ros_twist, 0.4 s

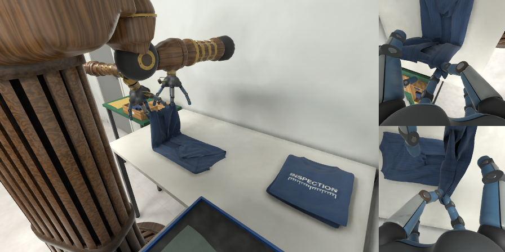R 638 -75 259, -23 1 -97, 86 47 -20, 0, tips 0 -8 180, 116 0 177, 0 11 180, -116 0 177. L 479 11 259, 31 -10 -94, -86 -44 -24, 0, tips 0 11 178, 116 0 177, 0 -9 180, -115 0 177. Base. Camera -422 -579 694, 83 31 -47, 31 -95 -8

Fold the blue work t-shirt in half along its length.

right_twist: {linear: {x: -0.058, y: -0.122, z: 0.028}, angular: {x: -0.01, y: 0.00, z: 0.05}}
right_gripper: {position: 0.000}
right_thumb: {thumb_x: 0.000, thumb_y: 0.000, thumb_z: 0.000}
right_index: {index_x: 0.000, index_y: 0.000, index_z: 0.000}
right_middle: {middle_x: 0.000, middle_y: 0.000, middle_z: 0.000}
right_ring: {ring_x: 0.000, ring_y: 0.000, ring_z: 0.000}
left_twist: {linear: {x: -0.057, y: -0.121, z: 0.028}, angular: {x: 0.00, y: 0.00, z: 0.00}}
left_gripper: {position: 0.000}
left_thumb: {thumb_x: 0.000, thumb_y: 0.000, thumb_z: 0.000}
left_index: {index_x: 0.000, index_y: 0.000, index_z: 0.000}
left_middle: {middle_x: 0.000, middle_y: 0.000, middle_z: 0.000}
left_ring: {ring_x: 0.000, ring_y: 0.000, ring_z: 0.000}
cmd_vel: {linear: {x: 0.000, y: 0.000}, angular: {z: 0.000}}
